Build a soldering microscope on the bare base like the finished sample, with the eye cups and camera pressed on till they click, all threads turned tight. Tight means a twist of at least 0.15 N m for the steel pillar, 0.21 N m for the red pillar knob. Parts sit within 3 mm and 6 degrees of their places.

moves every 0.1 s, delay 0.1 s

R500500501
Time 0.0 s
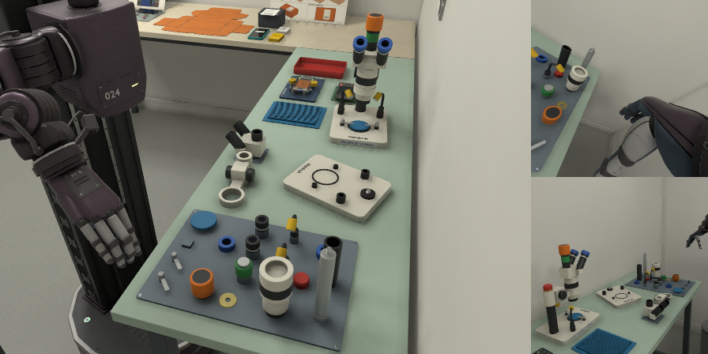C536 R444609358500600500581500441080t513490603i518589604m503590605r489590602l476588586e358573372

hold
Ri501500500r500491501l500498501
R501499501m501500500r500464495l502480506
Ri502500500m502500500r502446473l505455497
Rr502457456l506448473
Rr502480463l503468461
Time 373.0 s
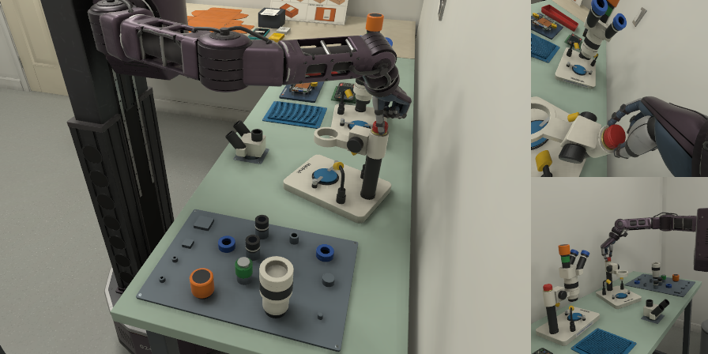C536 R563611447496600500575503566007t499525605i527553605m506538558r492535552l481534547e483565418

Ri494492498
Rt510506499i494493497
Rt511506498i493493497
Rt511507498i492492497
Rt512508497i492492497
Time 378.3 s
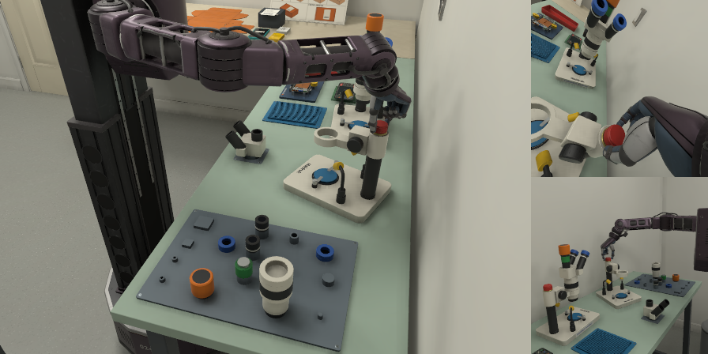C536 R562611447496600500575503566021t512516605i514563605m506538558r492535552l481534547e483565418

Rt489507500i511493500
Rt497509500i503491500
Rt505511499i497490498
Rt508512499i494488497
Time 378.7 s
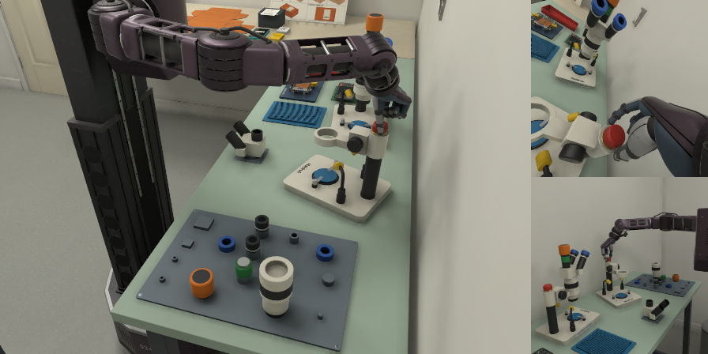C536 R563611447496600500575503566011t497523605i529555606m506538558r492535552l481534547e483565418

Rt509507500i494492498
Rt509506500
Rt510506499i494493498
Rt510507498i493493497
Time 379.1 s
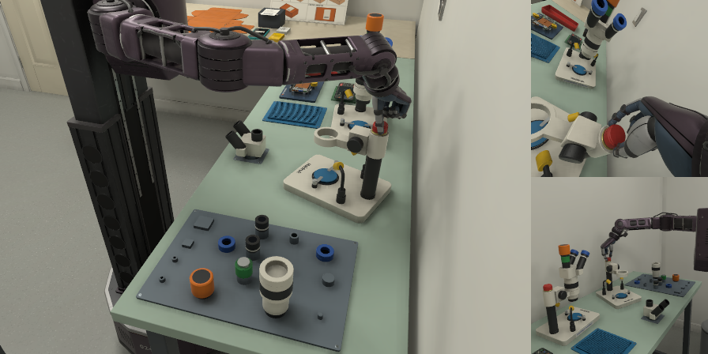C536 R562611447496600500575503566009t500524605i526554606m506538558r492535552l481534547e483565418

Rt511507498i492493497
Rt511508498i492492497
Rt511510497i493491497
Rt510511497i495490497
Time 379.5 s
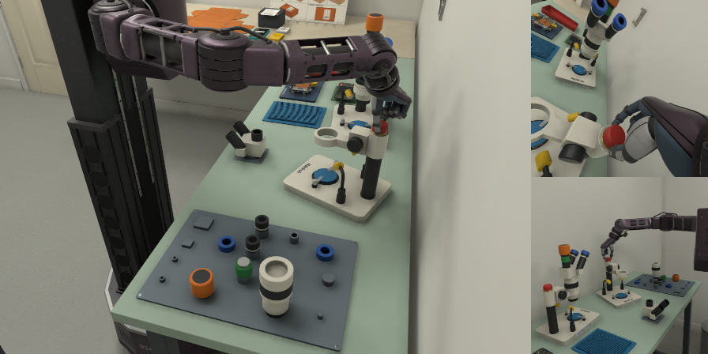C536 R563611447496600500575503566014t507520605i519557606m506538558r492535552l481534547e483565418

Ri497490498
Rt503499500i497501500
Rt501496500i498503500
Rt500496500i499504500
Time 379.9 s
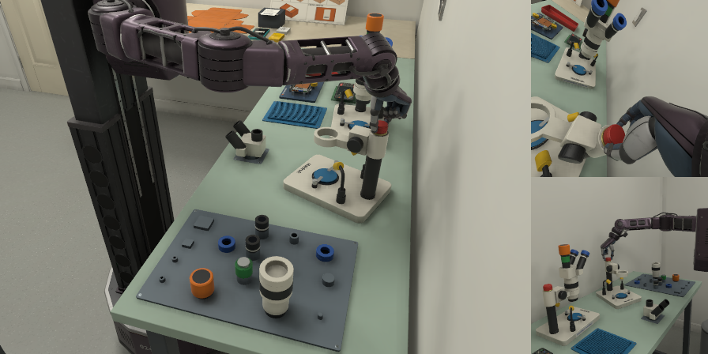C536 R563611447496600500575503566016t514520605i513559606m506538558r492535552l481534547e483565418

Rt496497500i504502500
Rt489500500i511499500
Rt484504500i515495500
Rt486507500i514494500
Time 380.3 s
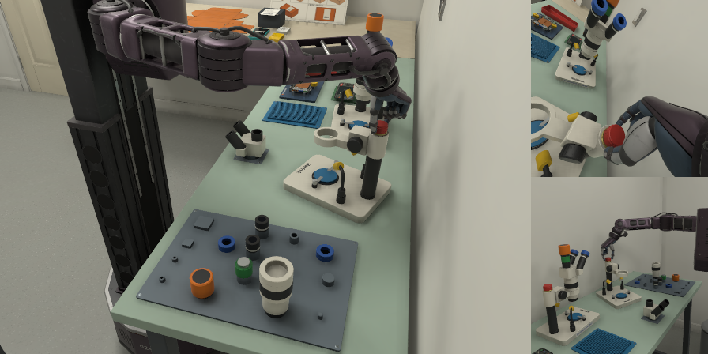C536 R563611447496600500575503566022t510516605i516562606m506538558r492535552l481534547e483565418

Rt494509499i506493499
Rt503511499i499491498
Rt508512499i494488498
Rt509507500i494491498
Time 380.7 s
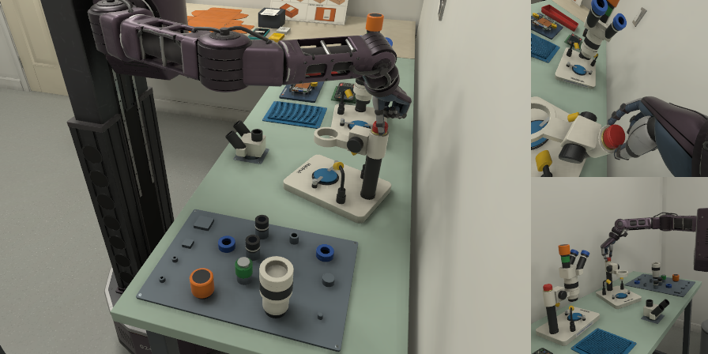C536 R563611447496600500575503566008t498525604i528554605m506538558r492535552l481534547e483565418

hold
Rt509506499i494492497
Rt510506499i493493498
R499500501t511507498i492493497
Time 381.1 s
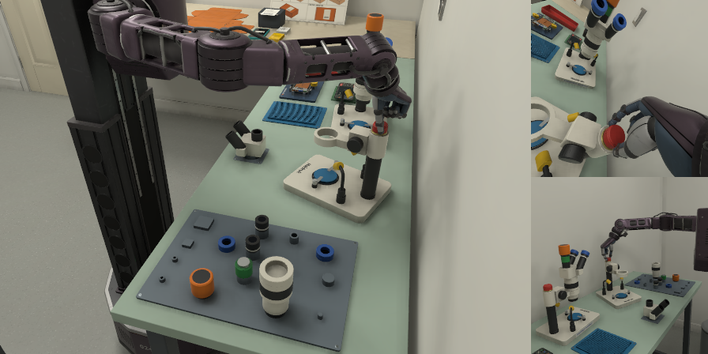C536 R563611447496600500575503566009t500524605i526554605m506538558r492535552l481534547e483565418

Rt512508498i493493497
Rt512509498i493491497
Rt511510497i494490497
Rt509511497
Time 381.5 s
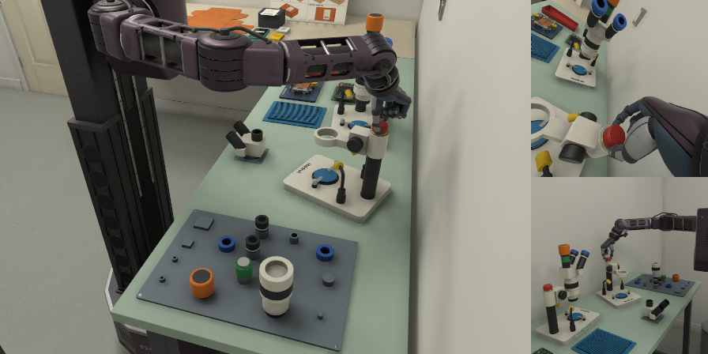C536 R563611447496600500575503566015t507520605i518558606m506538558r492535552l481534547e483565418

Rt505500500i497500500
Rt503498500i498502500
Rt502496500i498504500
Rt498497500i501503500
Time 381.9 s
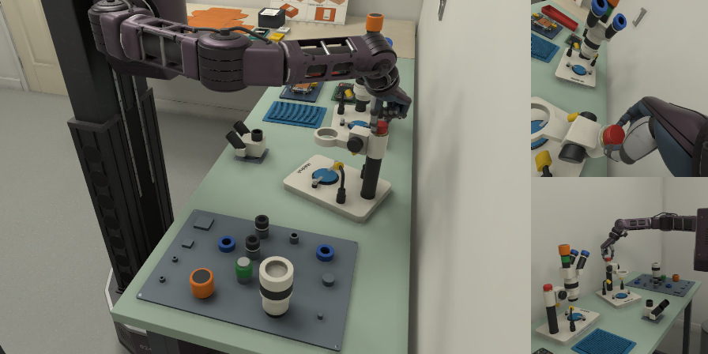C536 R563611447496600500575503566018t514518605i513560606m506538558r492535552l481534547e483565418

Rt492499500i508501500
Rt486503500i514497500
Rt484506500i515493500
Rt490508500i510492500
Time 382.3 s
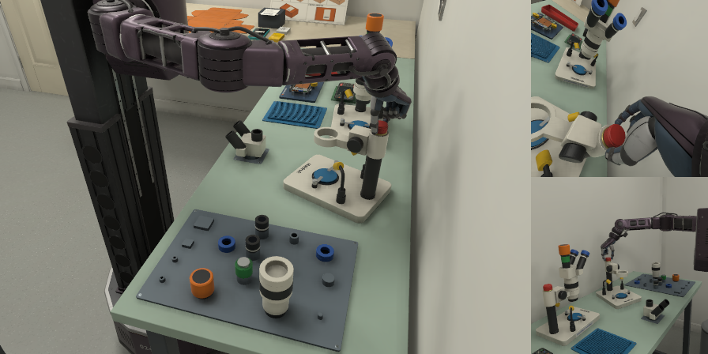C536 R563611447496600500575503566021t507516605i520562606m506538558r492535552l481534547e483565418

Rt499509499i502491499
Rt506512499i495489498
Rt508511498i493489497
Rt509507500i494492498
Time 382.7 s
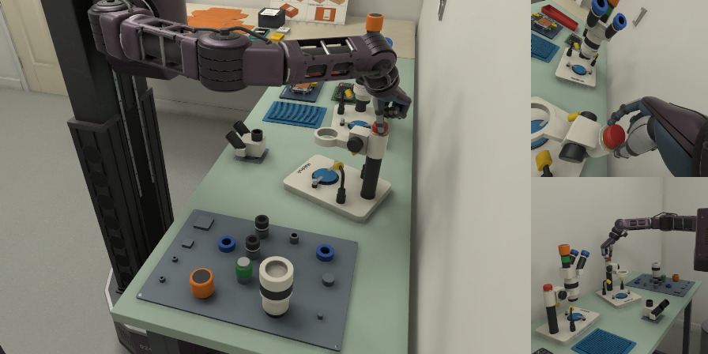C536 R563611447496600500575503566007t499525605i528553605m506538558r492535552l481534547e483565418

Rt509506500
Rt510506499i494493497
Rt511506498i493493497
Rt511507498i492493497
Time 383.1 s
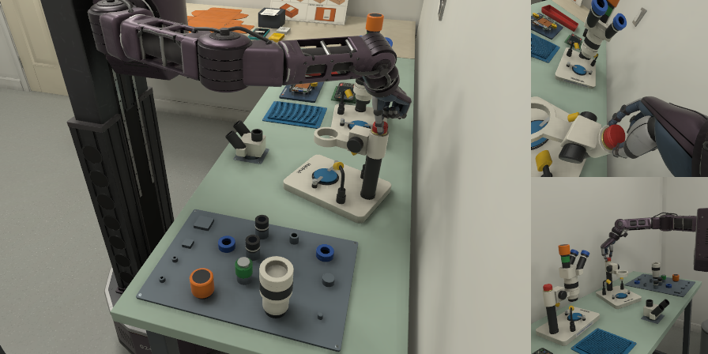C536 R563611447496600500575503566009t501524605i526554606m506538558r492535552l481534547e483565418

Rt511508498i492492498
Rt511509498i493491498
Rt510510497i495490497
Rt508511497i497489497
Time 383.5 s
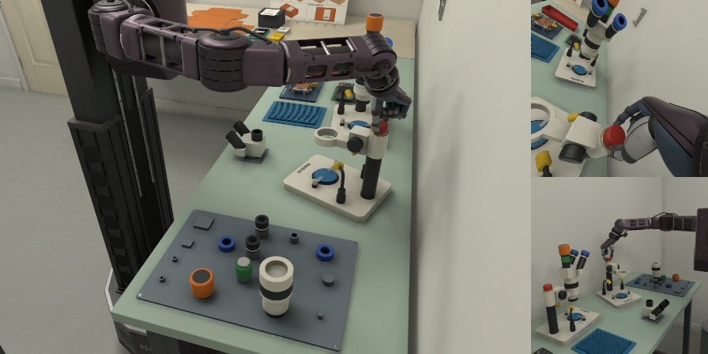C536 R563611447496600500575503566015t509520605i517558606m506538558r492535552l481534547e483565418

Rt503499500i497501500
Rt501496500i498504500
Rt499496500i500504500
Rt495497500i506502500
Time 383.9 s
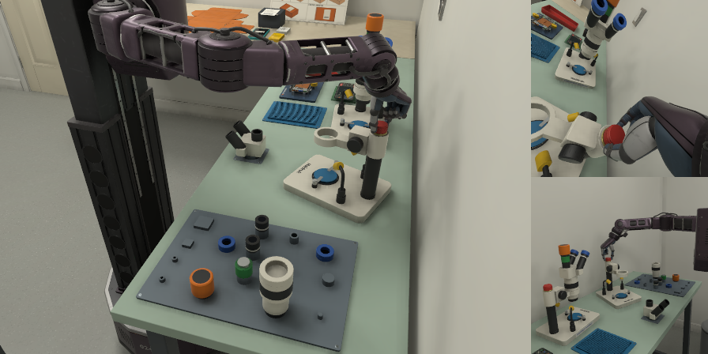C536 R563611447496600500575503566018t514518605i512560606m506538558r492535552l481534547e483565418

Rt488501500i512499500
Rt484505500i515495500
Rt487508499i512493499
Rt495509499i505492499
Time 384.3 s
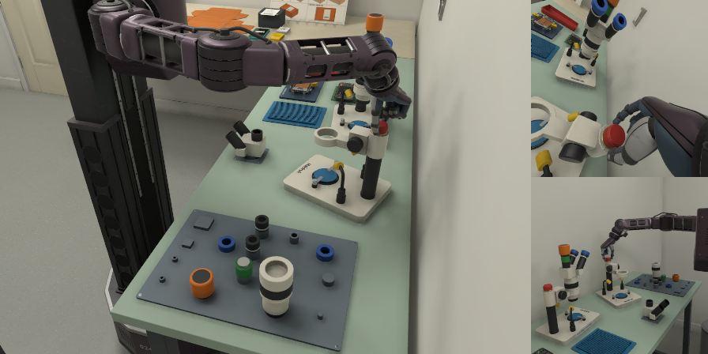C536 R563611447496600500575503566019t503517605i523561606m506538558r492535552l481534547e483565418

Rt503510499i497490498
Rt508511499i494489498
Rt509507500i494491498
Rt509506500i495492498
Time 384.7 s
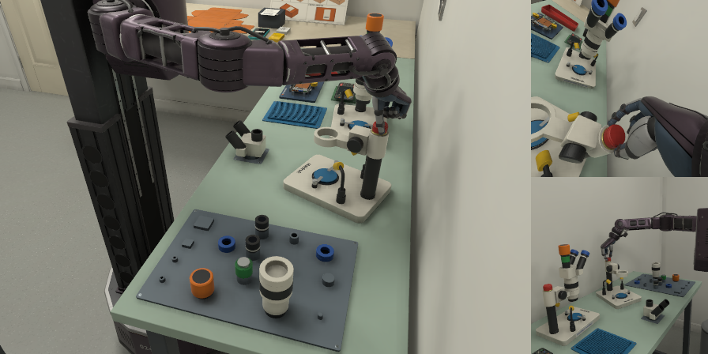C536 R563611447496600500575503566007t499526604i527553605m506538558r492535552l481534547e483565418

Rt510506500i494493498
Rt510506499i493493498
Rt511507498i492493497
Rt512508498i493492497
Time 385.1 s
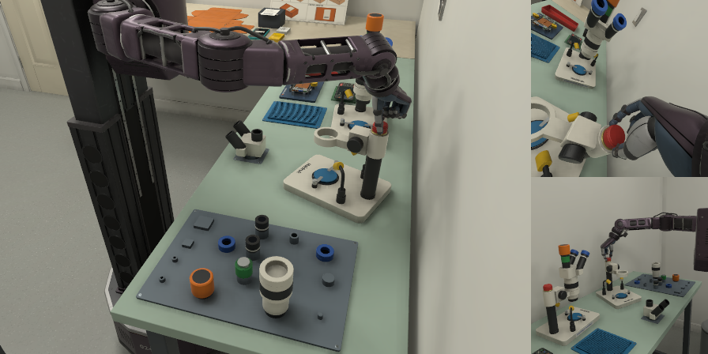C536 R563611447496600500575503566010t502523605i524555606m506538558r492535552l481534547e483565418

Rt511509497i493491497
Rt510510497i494490497
Rt509511497
Rt504500500i497500500
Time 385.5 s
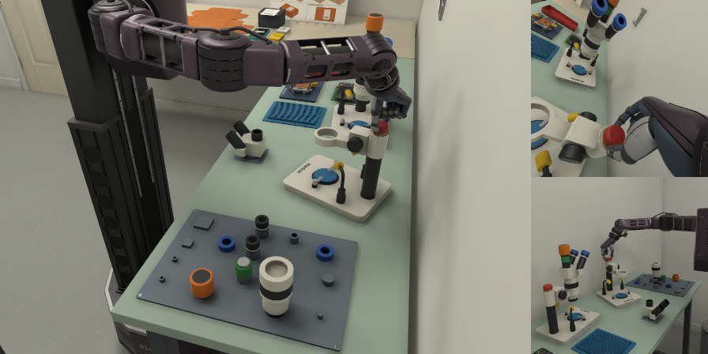C536 R563611447496600500575503566015t511520605i515558606m506538558r492535552l481534547e483565418

Rt502497500i499503500
Rt501496500i499504500
Rt497497500i503503500
Rt490499500i509500500
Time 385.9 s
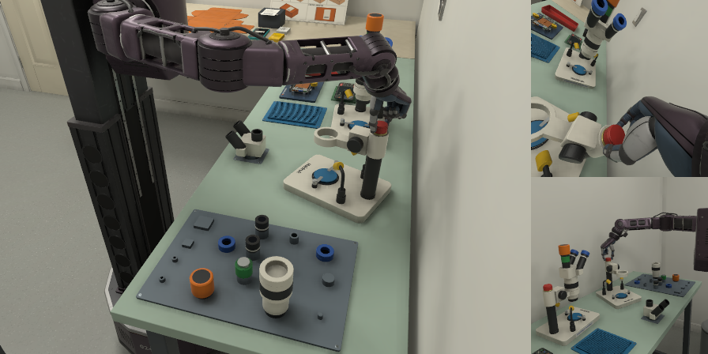C536 R563611447496600500575503566019t515517605i512561606m506538558r492535552l481534547e483565418

Rt485503500i515496500
Rt485507500i515493500
Rt492508500i508493500
Rt500510500i500491499
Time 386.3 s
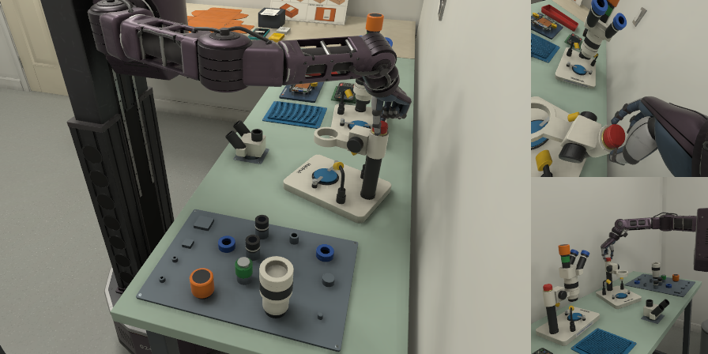C536 R563611447496600500575503566017t500518605i526559606m506538558r492535552l481534547e483565418

Rt507512499i494489498
Rt508511498i494489497
Rt509507499i494492498
Rt509506499
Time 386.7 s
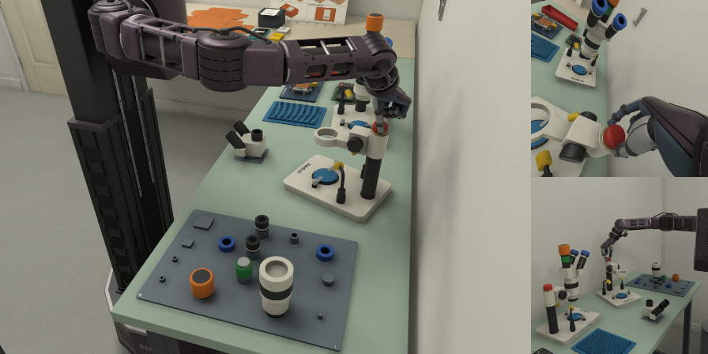C536 R562611447496600500575503566007t499525605i527553606m506538558r492535552l481534547e483565418

Rt510506499i493493497
Rt510507498i492493497
Rt511508498i492493497
Rt511509497i493492497
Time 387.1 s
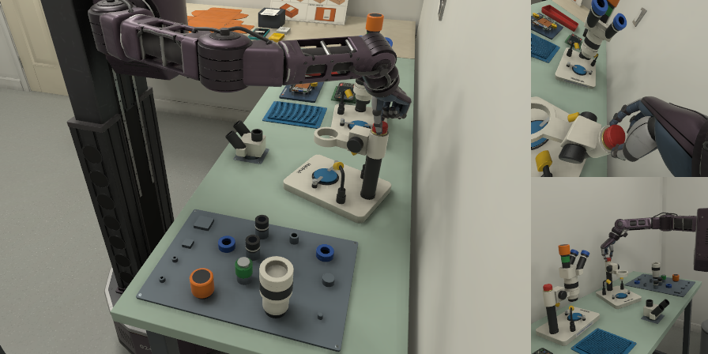C536 R563611447496600500575503566012t503522605i523556606m506538558r492535552l481534547e483565418

Rt510510497i494491497
Rt509511497i495490497
Ri497489498
Rt502498500i497502500
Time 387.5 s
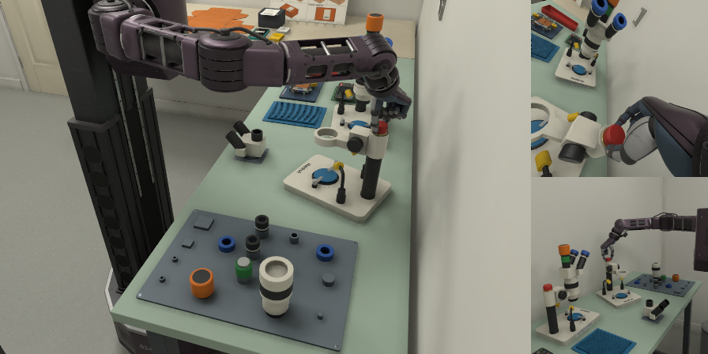C536 R563612447496600500575503566016t512520604i514559605m506538558r492535552l481534547e483565418

Rt501496500i499504500
Rt499496500i501504500
Rt493498500i507502500
Rt487502500i513498500
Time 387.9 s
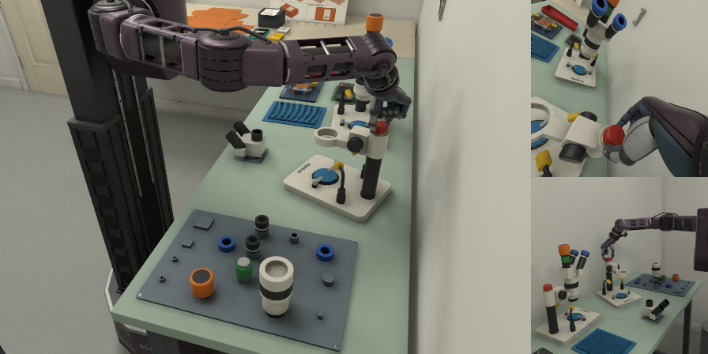C536 R563611447496600500575503566021t514517604i512562605m506538558r492535552l481534547e483565418

Rt484506500i515494500
R499500502t489507500i511492500
Rt497509500i503491499
Rt504511499i496489498
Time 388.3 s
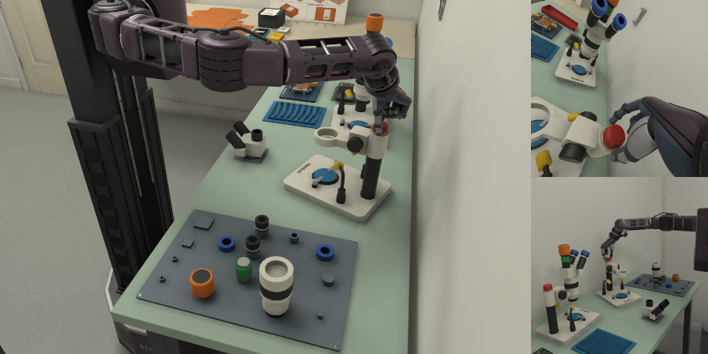C536 R563611447496600500575503566015t498520605i528558606m506538558r492535552l481534547e483565418

Rt507512499i493489497
Rt509507500i494492498
hold
Rt510506499i494493498
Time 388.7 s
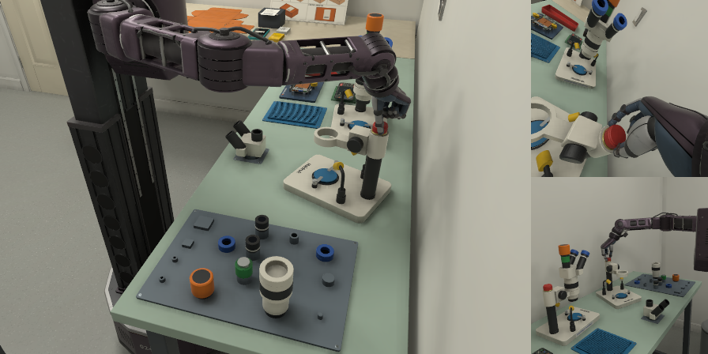C536 R562611447496600500575503566008t500525605i526553605m506538558r492535552l481534547e483565418

Rt510506498i493493497
Rt511507498i492493497
Rt512508498i493492497
Rt511509498i493491498
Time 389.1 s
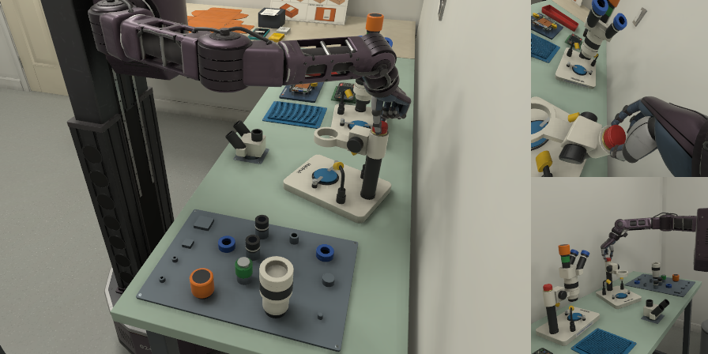C536 R563612447496600500575503566013t505521605i520557606m506538558r492535552l481534547e483565418

Rt510511497i494490497
Rt508511497
Rt503500500i497500500
Rt501496500i499503500
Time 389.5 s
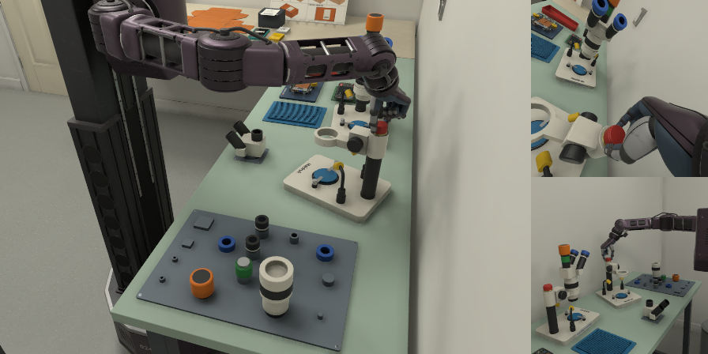C536 R563612447496600500575503566016t514519605i512559605m506538558r492535552l481534547e483565418

Ri500504500
Rt496497500i505503500
Rt489500500i511499500
Rt484504500i515495500
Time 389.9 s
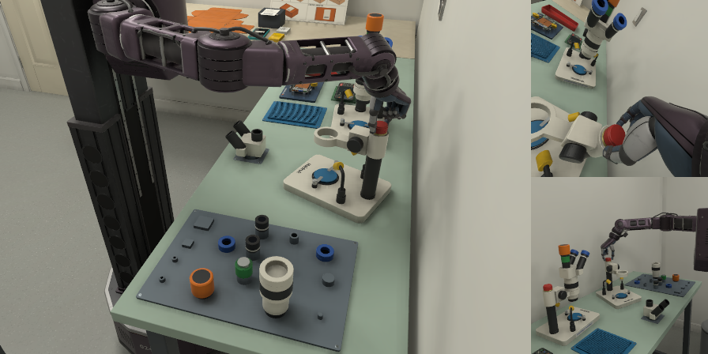C536 R562611447496600500575503566022t512516605i515563606m506538558r492535552l481534547e483565418

Rt485507499i513493499
Rt494509499i506492499
Rt502511500i498491499
Rt508512499i494489498
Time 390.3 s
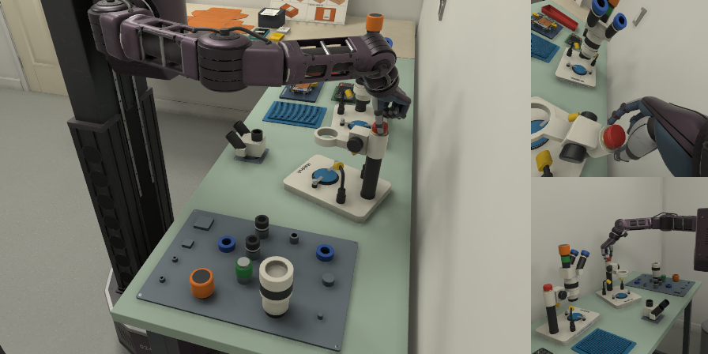C536 R562611447496600500575503566011t497523604i529555605m506538558r492535552l481534547e483565418

Rt509508500i494491498
Rt509507499i495492498
Rt509506499i494493498
Rt510506499i493493498
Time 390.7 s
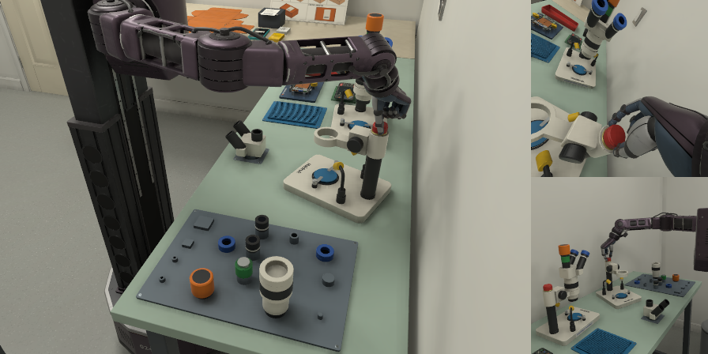C536 R562611447496600500575503566008t500525605i526553605m506538558r492535552l481534547e483565418

Rt511506498i493493497
Rt512508498i493493497
Rt512509498i493492497
Rt511510498i494491498
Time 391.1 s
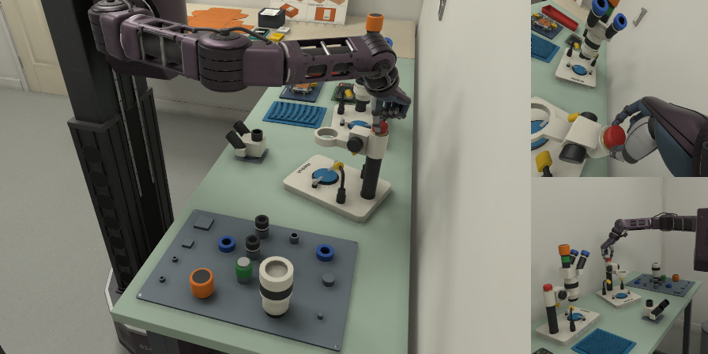C536 R563612447496600500575503566014t506521604i519557605m506538558r492535552l481534547e483565418

Rt509511498i495490498
Rt505500500i496500500
Rt503497500i498502500
Rt502496499i499504499
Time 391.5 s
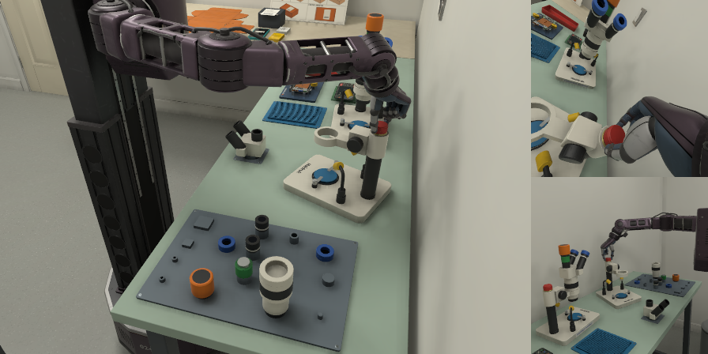C536 R563611447496600500575503566017t513519605i512560606m506538558r492535552l481534547e483565418

Rt499497499i502503499
Rt492499500i508501500
Rt486503500i514497500
Rt484506500i515494500
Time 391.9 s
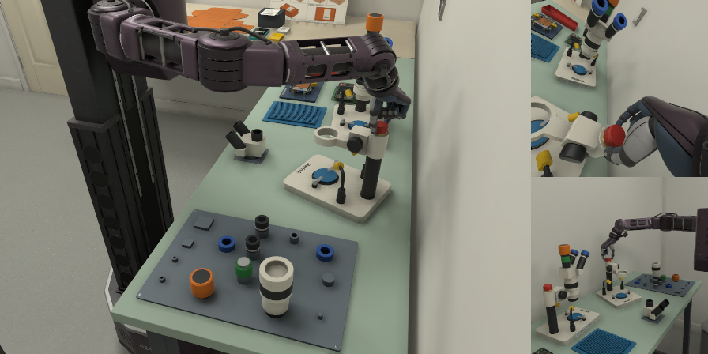C536 R562611447496600500575503566021t509516605i517563605m506538558r492535552l481534547e483565418

Rt490508500i509492500
Rt499509500i502491500
Rt506511499i495489498
Rt508511499i493489498
